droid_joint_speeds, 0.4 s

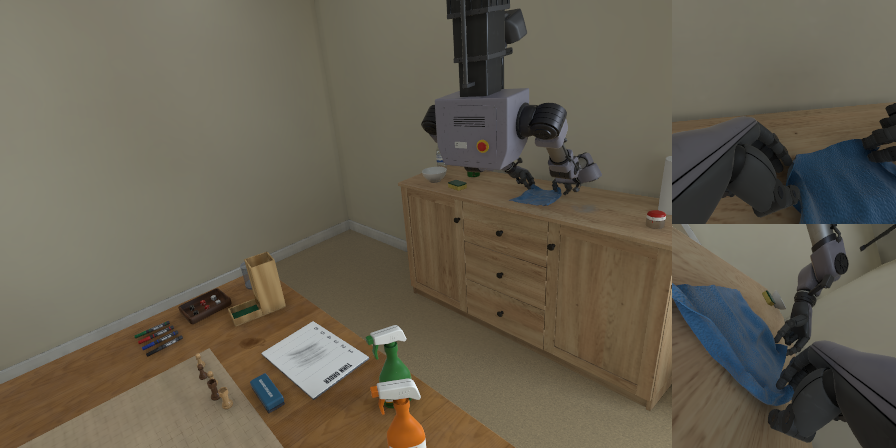R joints 41 -4 42 58 -59 -107, 669 -58 875, 45 26 -85, 10 94 34, 26, tips 15 26 124, 22 68 125, 5 68 125, -11 40 66, -27 38 60. L joints 39 -7 46 23 -50 7, 678 100 876, -5 -53 -85, -100 -3 8, 26, tips 15 -26 125, 22 -67 126, 5 -67 125, -11 -40 66, -27 -38 59. Torso joints 552. Base. Camera -1480 -811 1737, 60 70 -39, 71 -69 -16

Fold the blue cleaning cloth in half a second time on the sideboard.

[-0.27, 0.05, 0.51, -0.13, -0.09, 0.30, 0.70, 0.000, -0.005, 0.000, 0.000, 0.003, -0.001, 0.000, 0.003, 0.000, 0.000, 0.000, 0.000, 0.000, 0.000, 0.000, -0.02, 0.10, 0.07, 0.12, -0.04, -0.08, 0.71, 0.000, 0.003, 0.000, 0.000, -0.003, 0.000, 0.000, -0.002, 0.000, 0.000, 0.000, 0.000, 0.000, 0.000, 0.000, 0.000, 0.000, 0.000, 0.000]
